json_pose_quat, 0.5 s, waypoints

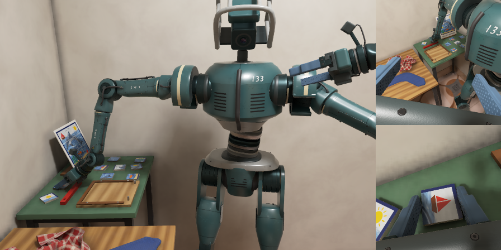R 161 -762 841, 8 -82 -57, -100 -10 0, 55. L 309 179 1329, -23 -92 -32, -89 33 -32, 110. Base. Camera 1142 101 1425, -93 -26 -27, -27 96 -3
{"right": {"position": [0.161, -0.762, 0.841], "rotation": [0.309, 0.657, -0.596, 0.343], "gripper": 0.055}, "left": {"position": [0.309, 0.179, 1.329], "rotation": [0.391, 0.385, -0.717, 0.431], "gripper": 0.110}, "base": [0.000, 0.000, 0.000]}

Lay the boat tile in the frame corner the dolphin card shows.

{"right": {"position": [0.168, -0.741, 0.868], "rotation": [0.282, 0.705, -0.534, 0.371], "gripper": 0.046}}
